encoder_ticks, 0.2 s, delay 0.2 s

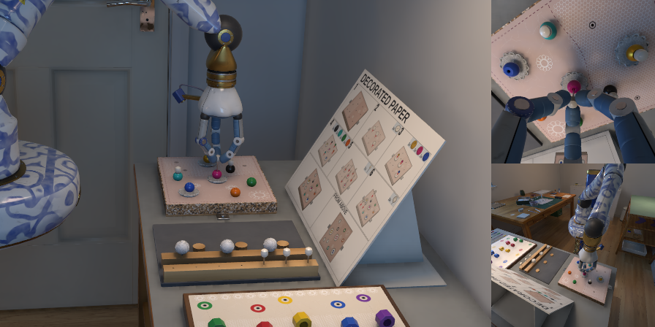R joints -51 46 -39 97 33 51 -33, 507 182 862, -1 -4 -100, 86 51 -3, 7, tips 0 -12 146, 10 6 146, -10 5 146. Torso joints 522. Base. Camera 254 -1365 1474, 18 91 -37, 98 -18 5
1467,2567,1600,3157,2423,2626,1677,7,0,-12,146,10,6,146,-10,5,146,522,0,0,2048

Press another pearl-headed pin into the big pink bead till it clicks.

1479,2587,1618,3159,2435,2602,1669,0,0,1,138,-7,-4,135,7,-5,134,522,0,0,2048
